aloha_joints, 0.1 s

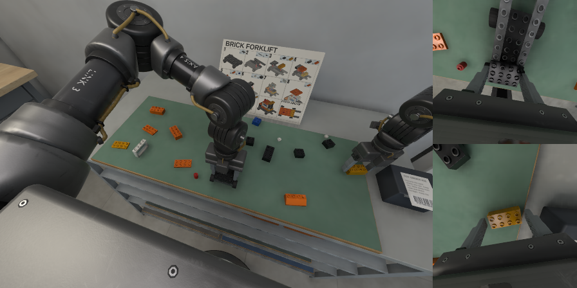R joints 100 33 -124 80 -63 13 -63, 591 -344 42, 0 0 -100, 34 -94 0, 78. L joints 100 12 -110 123 -70 -1 20, 398 92 69, -1 0 -100, 3 -100 0, 63. Torso joints 775. Base. Head 19 52. Camera 122 25 584, 58 20 -78, 33 -94 0
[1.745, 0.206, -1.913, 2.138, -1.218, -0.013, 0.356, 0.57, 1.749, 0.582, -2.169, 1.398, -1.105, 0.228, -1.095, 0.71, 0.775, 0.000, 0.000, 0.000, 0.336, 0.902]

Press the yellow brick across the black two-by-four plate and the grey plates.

[1.739, 0.200, -1.918, 2.138, -1.220, -0.028, 0.360, 0.48, 1.736, 0.581, -2.169, 1.394, -1.095, 0.218, -1.096, 0.71, 0.775, 0.000, 0.000, 0.000, 0.336, 0.902]
